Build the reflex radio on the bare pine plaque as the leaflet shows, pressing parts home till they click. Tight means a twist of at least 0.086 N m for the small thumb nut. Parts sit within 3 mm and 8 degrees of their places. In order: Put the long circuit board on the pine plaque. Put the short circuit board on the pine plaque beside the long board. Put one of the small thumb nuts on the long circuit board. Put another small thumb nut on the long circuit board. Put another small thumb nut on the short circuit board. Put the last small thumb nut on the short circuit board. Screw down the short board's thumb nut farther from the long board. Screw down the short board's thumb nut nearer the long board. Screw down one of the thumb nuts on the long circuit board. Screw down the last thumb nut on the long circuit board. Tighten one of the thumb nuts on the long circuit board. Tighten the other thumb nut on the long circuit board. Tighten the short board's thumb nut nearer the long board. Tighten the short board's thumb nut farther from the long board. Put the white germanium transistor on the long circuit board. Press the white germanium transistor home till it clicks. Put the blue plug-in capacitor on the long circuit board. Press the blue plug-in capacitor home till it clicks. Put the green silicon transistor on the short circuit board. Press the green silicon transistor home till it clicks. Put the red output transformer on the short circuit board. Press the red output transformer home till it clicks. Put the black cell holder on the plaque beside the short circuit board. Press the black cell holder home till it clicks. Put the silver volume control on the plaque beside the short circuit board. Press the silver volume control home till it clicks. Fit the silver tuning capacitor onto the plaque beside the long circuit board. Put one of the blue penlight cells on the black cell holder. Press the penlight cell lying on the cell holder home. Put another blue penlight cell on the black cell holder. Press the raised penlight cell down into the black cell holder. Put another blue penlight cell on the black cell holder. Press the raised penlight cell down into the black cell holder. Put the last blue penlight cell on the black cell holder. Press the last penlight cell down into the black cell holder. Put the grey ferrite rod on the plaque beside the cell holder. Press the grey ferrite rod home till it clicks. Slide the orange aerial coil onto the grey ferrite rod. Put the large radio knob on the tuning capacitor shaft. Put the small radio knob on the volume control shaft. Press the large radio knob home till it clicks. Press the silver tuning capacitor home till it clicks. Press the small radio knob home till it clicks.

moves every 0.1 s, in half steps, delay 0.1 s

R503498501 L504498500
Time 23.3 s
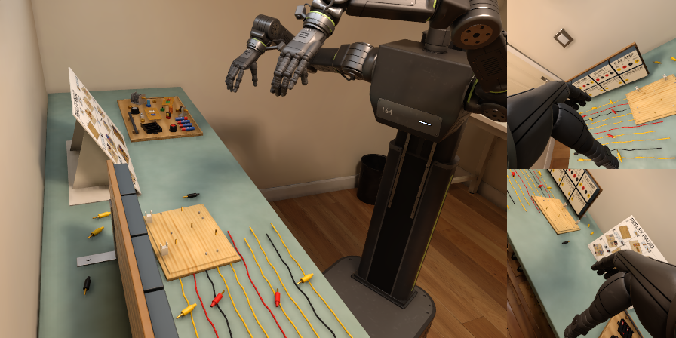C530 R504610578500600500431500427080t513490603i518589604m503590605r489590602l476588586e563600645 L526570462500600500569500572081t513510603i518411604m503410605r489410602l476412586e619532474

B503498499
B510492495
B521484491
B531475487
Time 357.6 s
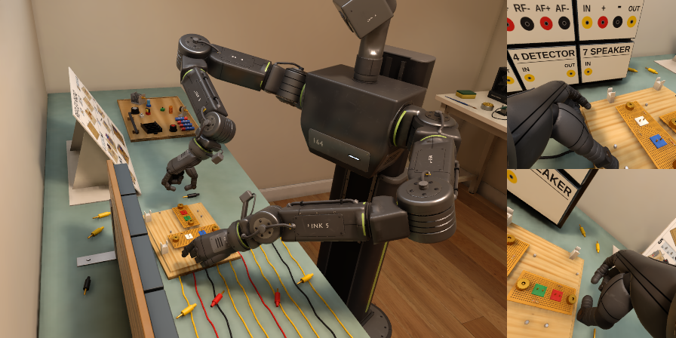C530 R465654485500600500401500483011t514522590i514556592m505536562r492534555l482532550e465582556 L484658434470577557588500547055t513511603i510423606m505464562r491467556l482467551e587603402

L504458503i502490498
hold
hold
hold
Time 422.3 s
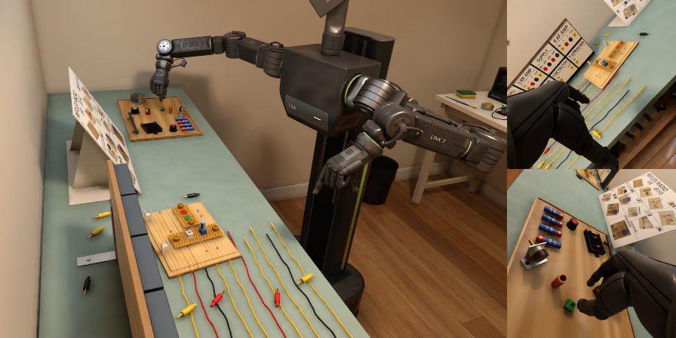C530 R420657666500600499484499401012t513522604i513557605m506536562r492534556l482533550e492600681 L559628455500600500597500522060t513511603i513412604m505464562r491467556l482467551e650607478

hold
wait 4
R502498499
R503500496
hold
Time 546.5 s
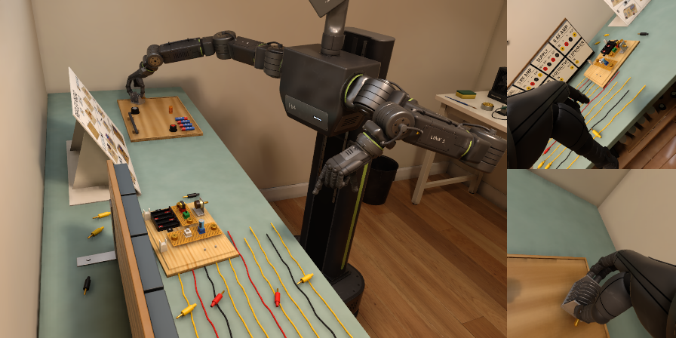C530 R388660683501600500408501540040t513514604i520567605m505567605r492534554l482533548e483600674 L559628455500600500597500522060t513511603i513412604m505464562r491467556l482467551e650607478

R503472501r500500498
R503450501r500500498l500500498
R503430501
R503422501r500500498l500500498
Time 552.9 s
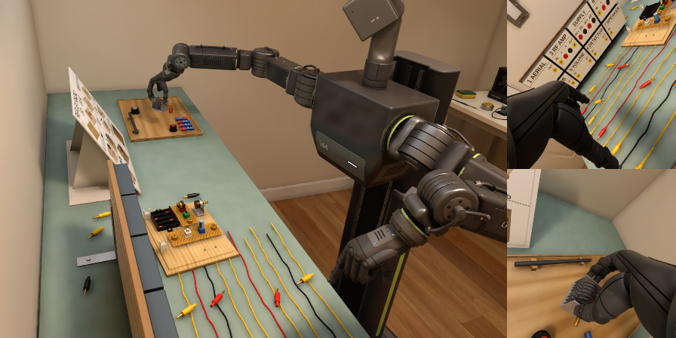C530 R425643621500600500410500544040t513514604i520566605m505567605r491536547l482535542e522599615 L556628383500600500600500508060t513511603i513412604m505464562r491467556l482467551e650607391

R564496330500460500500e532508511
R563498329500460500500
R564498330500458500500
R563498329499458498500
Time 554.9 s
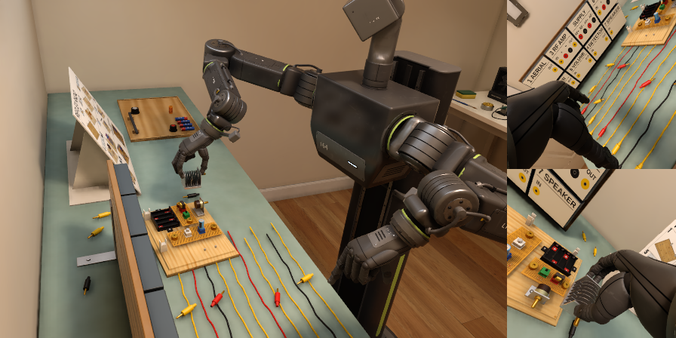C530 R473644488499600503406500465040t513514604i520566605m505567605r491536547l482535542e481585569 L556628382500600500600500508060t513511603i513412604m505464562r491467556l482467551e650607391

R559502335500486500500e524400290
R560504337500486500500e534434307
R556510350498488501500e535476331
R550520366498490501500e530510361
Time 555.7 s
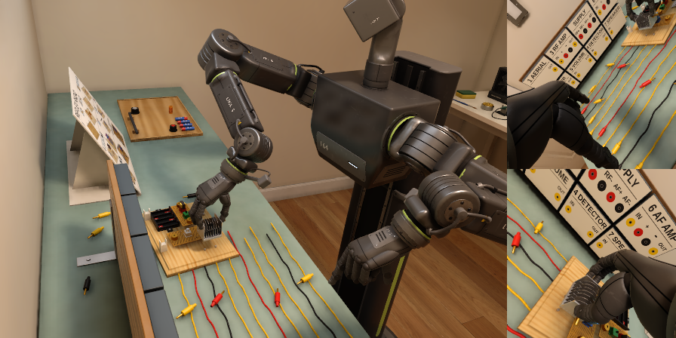C530 R489650444498600504411500454040t513514604i520566605m505567605r491536547l482535542e486571517 L557628382500600500600500508060t513511603i513412604m505464562r491467556l482467551e650607391

R503510496
hold
hold
hold
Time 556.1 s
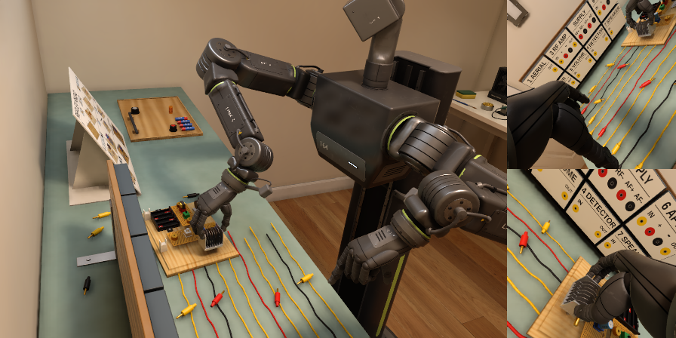C530 R490653442498600504411500453040t513514604i520566605m505567605r491536547l482535542e486575515 L557628382500600500600500508060t513511603i513412604m505464562r491467556l482467551e650607391

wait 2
R501498506
R499498507
hold
Rt503530491i498484497m500484494r500501500
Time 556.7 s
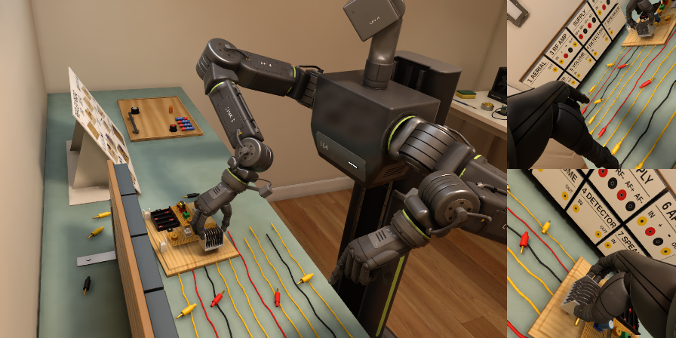C530 R490653443498600503412500453040t513514604i520566605m505567605r491536547l482535542e485575516 L557628382500600500600500508060t513511603i513412604m505464562r491467556l482467551e650607391

hold
hold
hold
R502504508
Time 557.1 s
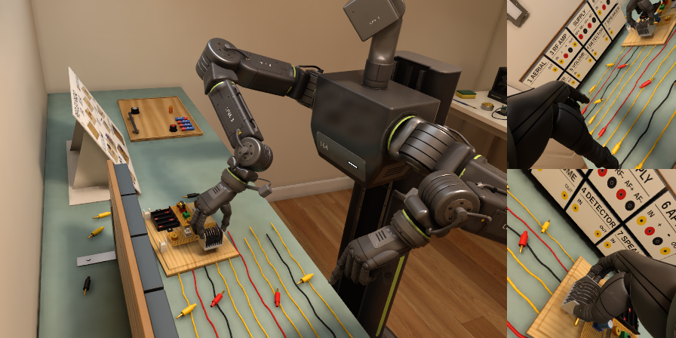C530 R489653443498600503412500453040t513514604i519566605m506566605r491536547l482535542e485575516 L557628382500600500600500508060t513511603i513412604m505464562r491467556l482467551e650607391

R501508511
R501512511
R502514508
hold
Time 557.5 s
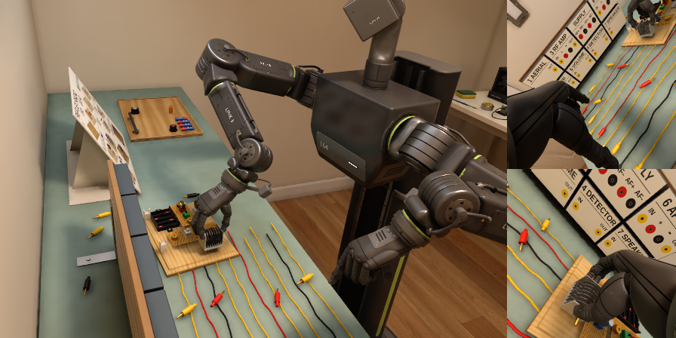C530 R489654444498600503412500453040t513513604i519566605m506566604r491536547l482535542e485576516 L557628382500600500600500508060t513511603i513412604m505464562r491467556l482467551e650607391

hold
hold
hold
hold
R501502502497498499500
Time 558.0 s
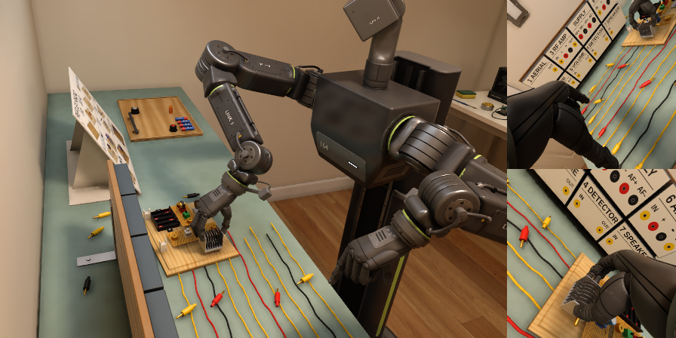C530 R490656444498600503412500453040t513513604i519566605m506566604r491536547l482535542e485577516 L557628382500600500600500508060t513511603i513412604m505464562r491467556l482467551e650607391

R501504502496496497500
R501506502
R501508502
R501508502499500498500
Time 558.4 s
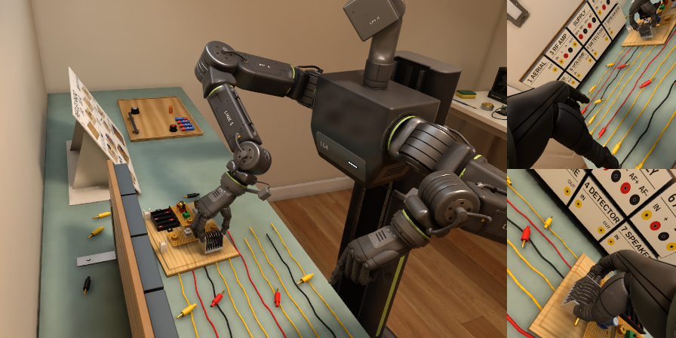C530 R490657444499600502412500452040t513513604i519566605m506566604r491536547l482535542e484577517 L557628382500600500600500508060t513511603i513412604m505464562r491467556l482467551e650607391

R501508502
hold
hold
hold
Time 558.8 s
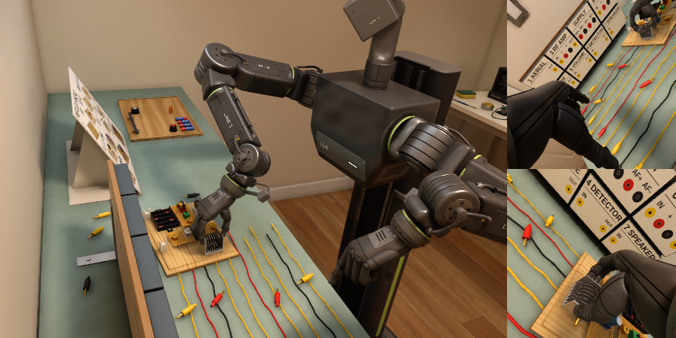C530 R490658444500600502412501452040t513513604i519566605m506566604r491536547l482535542e484578517 L557628382500600500600500508060t513511603i513412604m505464562r491467556l482467551e650607391

hold
R501508502
R501516502
R501522502
R502528504t501530491i499485498m499485496
R500528504
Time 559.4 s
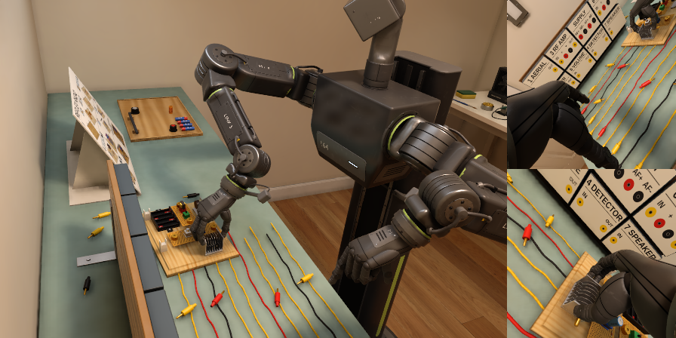C530 R490659444499600502412500452040t513513604i519566605m506566604r491536547l482535542e484579516 L557628382500600500600500508060t513511603i513412604m505464562r491467556l482467551e650607391

hold
hold
hold
hold
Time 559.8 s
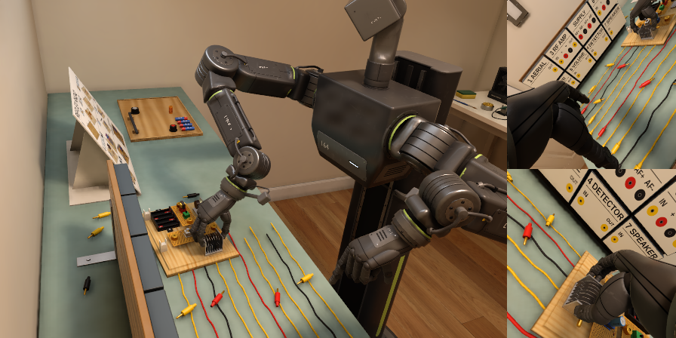C530 R490660444499600501412500452040t513513604i519566605m505566604r491536547l482535542e484580516 L557628382500600500600500508060t513511603i513412604m505464562r491467556l482467551e650607391

hold
R500522504
R500526504
hold
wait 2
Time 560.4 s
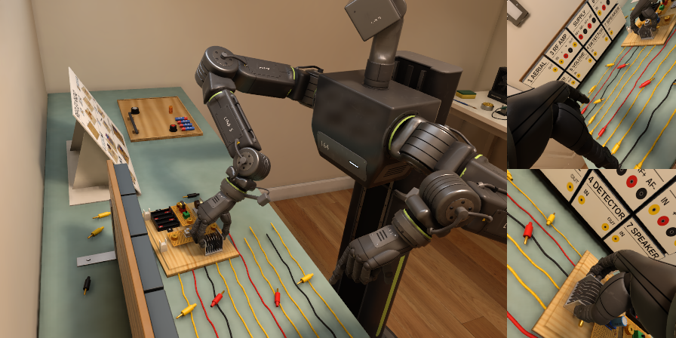C530 R490661443500600501412500452040t513513604i519566605m505566604r491536547l482535542e484581516 L557628382500600500600500508060t513511603i513412604m505464562r491467556l482467551e650607391

hold
hold
R500522504
R500526504
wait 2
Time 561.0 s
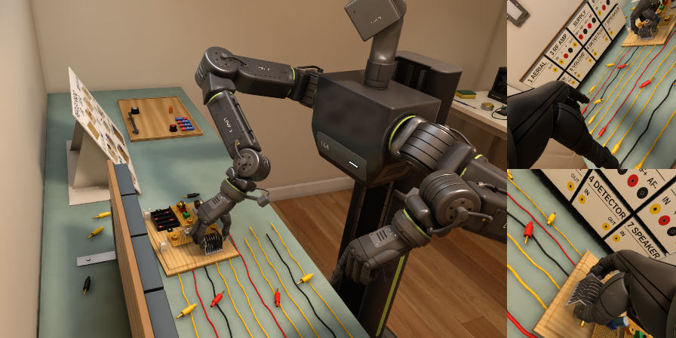C530 R490662443499600501412500452040t513513604i519566605m505566604r491536547l482535542e484582516 L557628382500600500600500508060t513511603i513412604m505464562r491467556l482467551e650607391

hold
hold
R501512506
R501506506e503496496
R501498506
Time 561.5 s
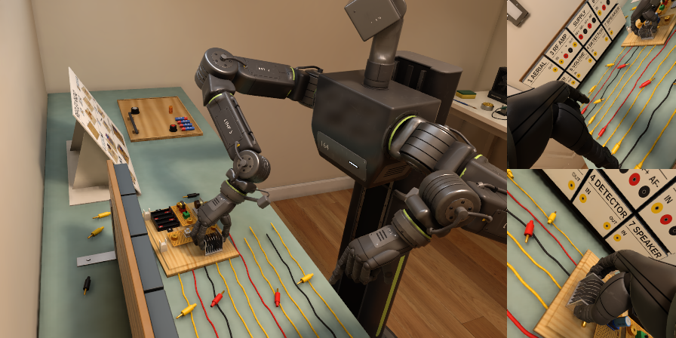C530 R490662443499600501412500452040t513513604i519566605m506566604r491536547l482535542e484582516 L557628382500600500600500508060t513511603i513412604m505464562r491467556l482467551e650607391

R501494506
R501494506
hold
hold
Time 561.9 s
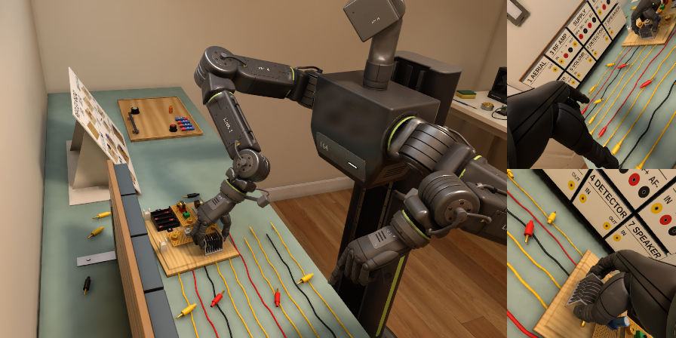C530 R490661444500600502412501452040t513513604i519566606m506566604r491536547l482535542e484580516 L556628382500600500600500508060t513511603i513412604m505464562r491467556l482467551e650608391

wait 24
Rt501521496i499490498m499490498
Rt500505500i500498500m500498500
Rt500499500i500501500m500501500
Rt500499500i500502500m500501500
Rt500499500i500502500m500502500
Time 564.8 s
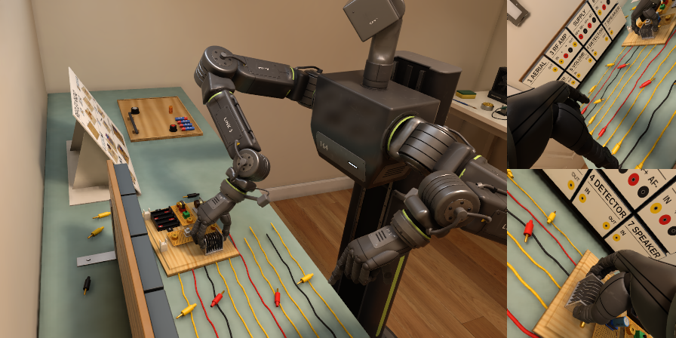C530 R490661444500600502412501452044t513511605i519567606m506567605r491536547l482535542e484580516 L557628382500600500600500508060t513511603i513412604m505464562r491467556l482467551e650608391

Rt500498500i500502500m500502500
Rt499492499i500506500m500507500r500500501l500500501
Ri500504499r500497503l500499503
Rt499496500i500503500m500504501r500499504l501498505
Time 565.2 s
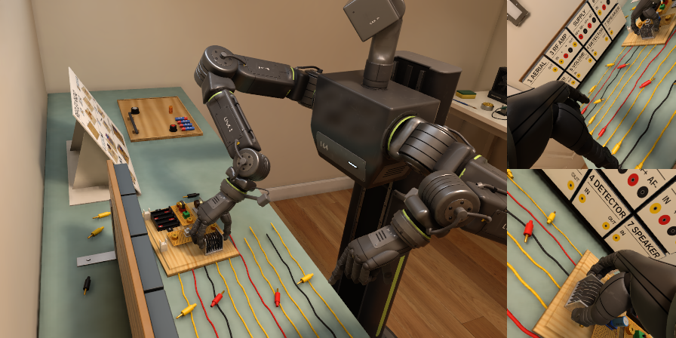C530 R490661444500600502412501452052t513507604i519571606m506572605r491536547l481535543e484580516 L557628382500600500600500508060t513511603i513412604m505464562r491467556l482467551e650608391

Rt500500501m500499501r500499506l500499503
R501492502r500500505l501498503
R501474502t500502500r500499504l501499502
R501460502l501499502
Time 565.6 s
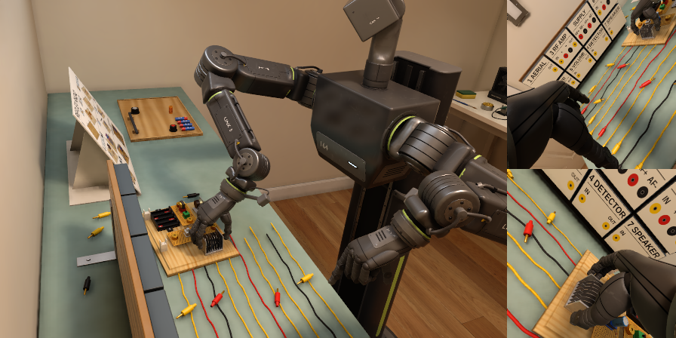C530 R490661444500600502412501452055t513505605i519573606m506573606r491534553l482533547e484580516 L557628382500600500600500508060t513511603i513412604m505464562r491467556l482467551e650608391

R501464502
Rr500500501l500500501
Rl500500501
hold
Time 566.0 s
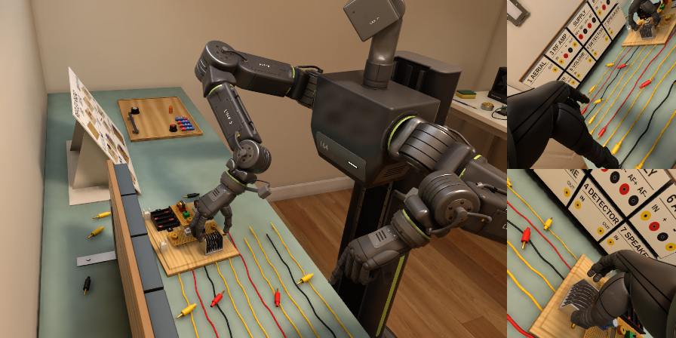C530 R490656444500600502412501452054t513506604i519573606m506572606r491534555l482532549e484577517 L557628382500600500600500508060t513511603i513412604m505464562r491467556l482467551e650608391

hold
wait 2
R492476524500502500500t500502500m500498499
R482458549500506500500t500508500i500495499m500493499e493466550
R465456591500510500500t500513500i500490500m500488500e486462589
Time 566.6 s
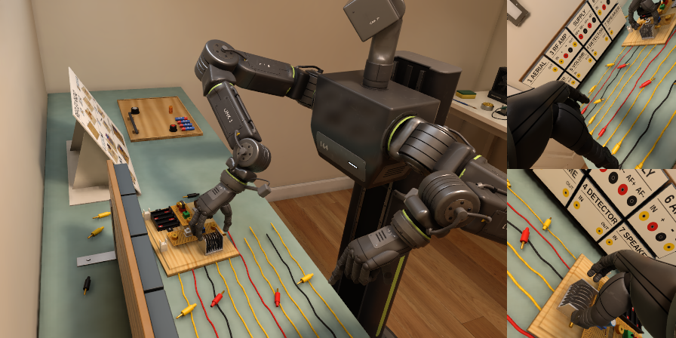C530 R489653446500600502412501453050t513508604i519572606m506570605r491534555l482532549e484575520 L557629382500600500600500508060t513511603i513412604m505464562r491467556l482467551e650608391

R452470628500514500500t500512500i500489500m500488500e483470620
R444484653500518500500t500511500i500488500m500490500e482484645
R438494664500520500500t500503500i500495500m500495500e489494659
R438498669500522500500t500502500i500494500m500497500e501504665
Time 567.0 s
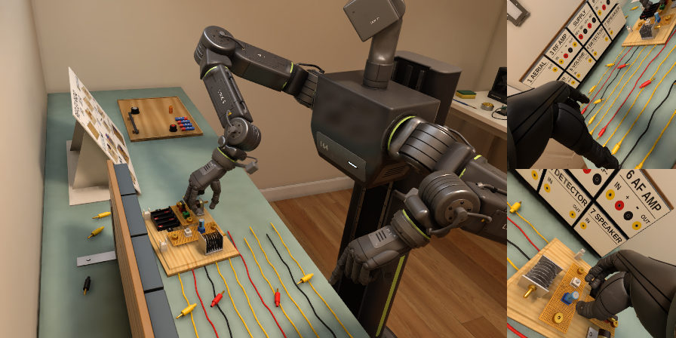C530 R481649464500600502409500459026t513520604i519560605m506558605r491534555l482532549e481572535 L557628382500600500600500508060t513511603i513412604m505464562r491467556l482467551e650608391

R439500670500522500500t500499500i500499500m500499500e514512674
R439500670500522500500t500508498i500495499m500496499r500500499l500501500e529522677
R439500670500520500500t500501500i500499500m500499500r501500500l500500501e544544685
R438500669502520499500t500506499i500496499m500497499r500500499l500501500e559572687
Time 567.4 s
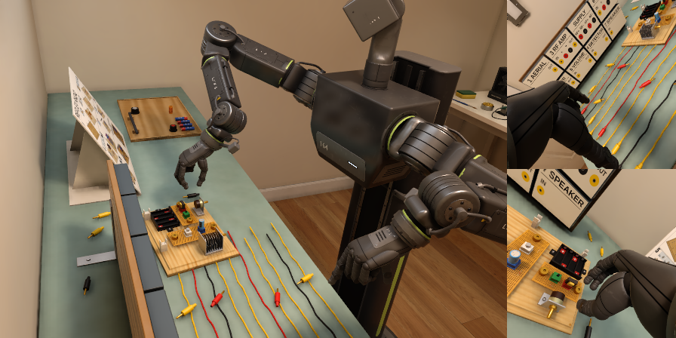C530 R471649490500600501405500470019t513523604i519556605m506555605r492534555l482533549e482573562 L557628382500600500600500508060t513511603i513412604m505464562r491467556l482467551e650608391

R437502671502522499500t501515496i499491498m499493498r500500498l500500498e577594683
R440502672503526501500t500499500i500501500m500501500r499500500l501500500e592604669
R443504675501528502500m500503501r500500501e607602646
R447504678503532501500l500500501
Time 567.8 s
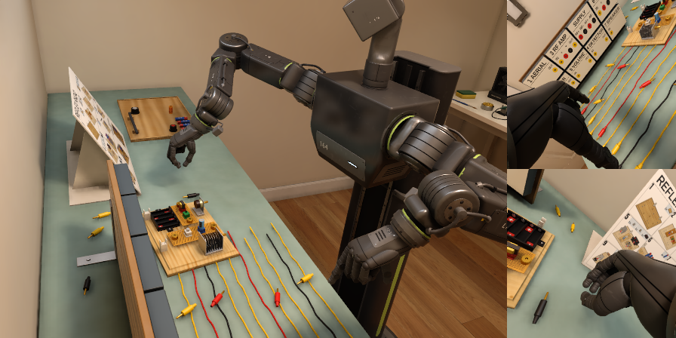C530 R460649519500600500401500483013t513527603i519554605m505553604r491534555l482533549e497589596 L556628382500600500600500508060t513511603i513412604m505464562r491467556l482467551e650607391

R451504678503536501500l500500501
R456504678503540501500t500499501e609570580
R459506680503544501500e605558564
R465508682501548502500e599540552
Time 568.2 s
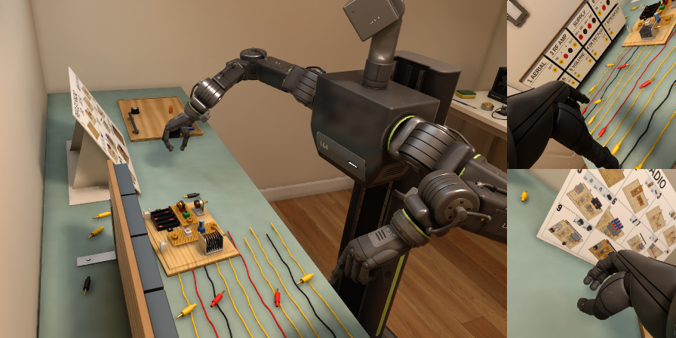C530 R452650546500600501400500503020t513523604i519556605m505555605r492534555l482533550e514602611 L557628382500600500600500508060t513511603i513412604m505464562r491467556l482467551e650607391

R470508684501554502500e586520540
R477508685501558502500e575508530
R480508686503562501500e563494525
R484508684503564501500e549484518
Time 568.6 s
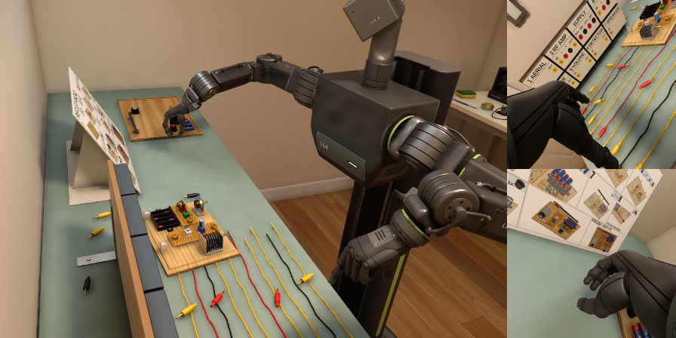C530 R448651570500600500404500528020t513523605i519556605m505555605r492534555l482533550e525604616 L556628382500600500600500508060t513511603i513412604m505464562r491467556l482467551e650607391

R484508684503566501500e538476515
R485508683503566501500e527484509
R485508683503566501500
R488508684501566502500
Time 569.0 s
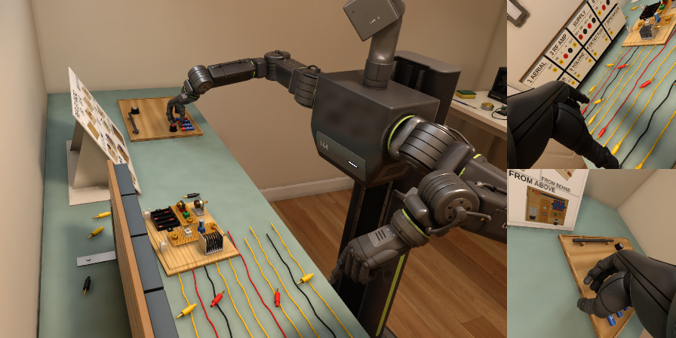C530 R445653599500600500419500559020t513523605i519556605m505555605r492534555l482533550e532602618 L557628382500600500600500508060t513511603i513412604m505464562r491467556l482467551e650607391

R487508682501566502500
R487510678503566501500
R488514666503562501500
R491524636503550501500
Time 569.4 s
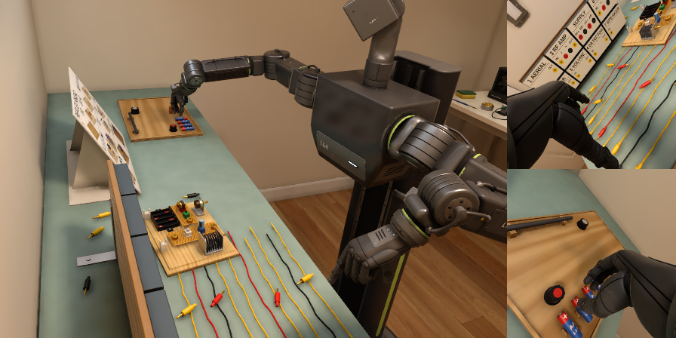C530 R442654627500600499444501583020t513523605i519556605m505555605r492534555l482533550e531601618 L557628383500600500600500508060t513511603i513412604m505464562r491467556l482467551e650607391

R494534601503538501500
R497528562
R500518531503512501500
hold
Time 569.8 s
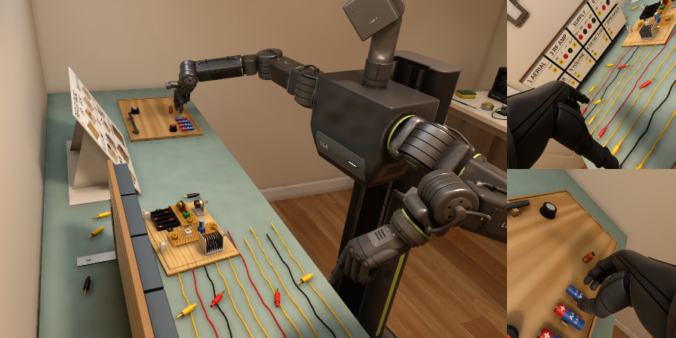C530 R441659642500600500462500592020t513523605i519556605m505555605r492534555l482533550e525600616 L556628383500600500600500508060t513511603i513412604m505464562r491467556l482467551e650607391

hold
hold
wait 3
R504498498
hold
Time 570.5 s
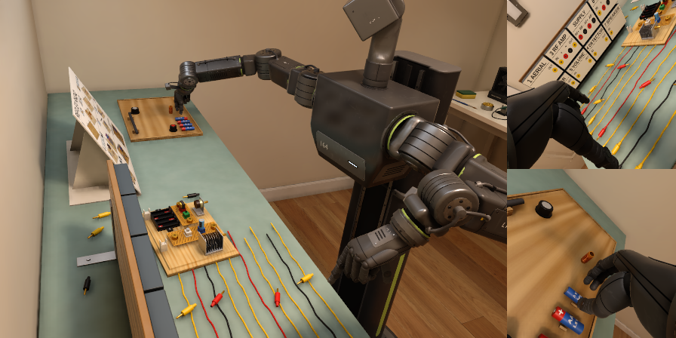C530 R441660643500600500463500593020t513523605i519556605m505555605r492534555l482533550e524600616 L556628383500600500600500508060t513511603i513412604m505464562r491467556l482467551e650607391

R504498498
hold
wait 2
R506518504498500501500
R509536509
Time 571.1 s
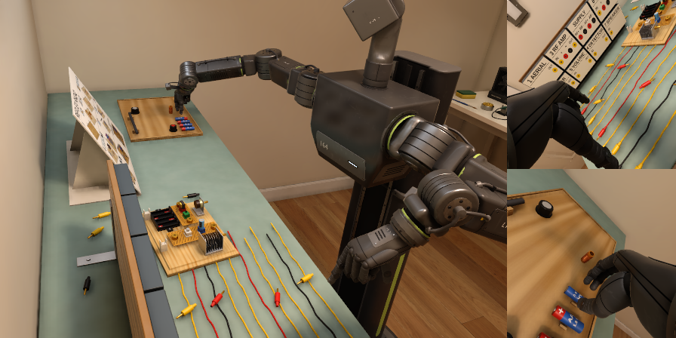C530 R441660643500600500463500593020t513523605i519556605m505555605r492534555l482533550e525600616 L556628383500600500600500508060t513511603i513412604m505464562r491467556l482467551e650607391

R509548509
R505546506e491508495
R504530503
R503516501
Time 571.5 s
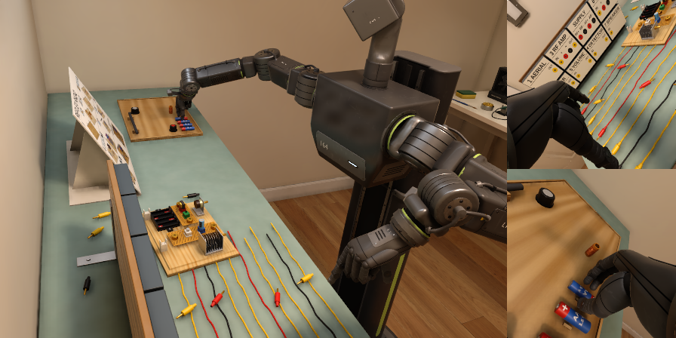C530 R442667644500600500463500593020t513523605i519556605m505555605r492534555l482533550e524601616 L556628383500600500600500508060t513511603i513412604m505464562r491467556l482467551e650607391

R503504501500502500500
hold
hold
hold
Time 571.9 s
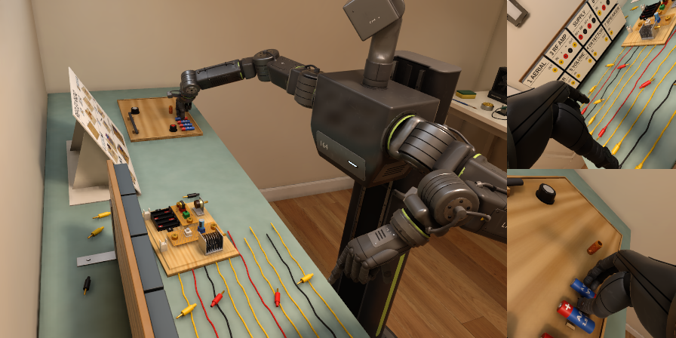C530 R442668644500600500464500593020t513523605i519556605m505555605r492534555l482533550e524601615 L556628383500600500600500508060t513511603i513412604m505464562r491467556l482467551e650607391

hold
Rt500505500i500496500m500495500
hold
Rt500505500i500496500m500495500
Rt500500499i500495500m500501500
Rt500499500m500501500
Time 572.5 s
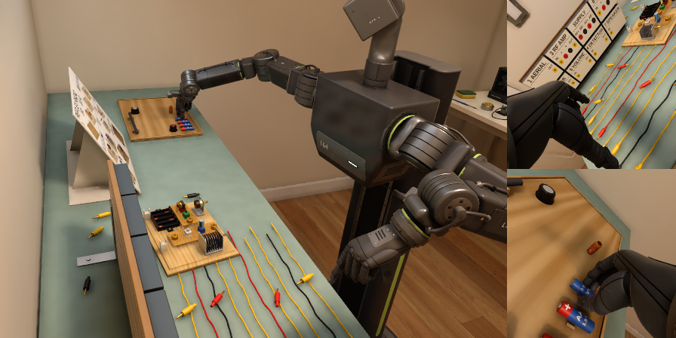C530 R442668644500600500464500593012t513527605i520552605m505552606r492534555l482533550e523601615 L557628382500600500600500508060t513511603i513412604m505464562r491467556l482467551e650607391

Ri500495500
Rt500505499i500499499m500497499
Rt501510497i499497498m500495498r500500498l500500498
Rt501514496i499496498m500493498
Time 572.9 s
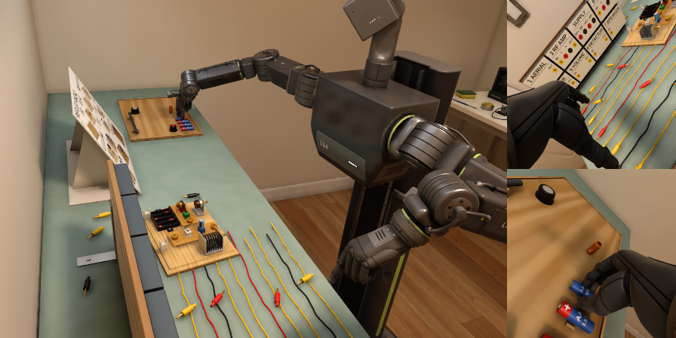C530 R442668644500600500464500593013t513526605i520549606m505553605r492534555l482533550e523601615 L557628383500600500600500508060t513511603i513412604m505464562r491467556l482467551e650607391

Rt501512497i499494498r500500497l501500498
R502498499t501510497m499494498l501501498
R502496499r500500498
R502480499r500500498l500500498
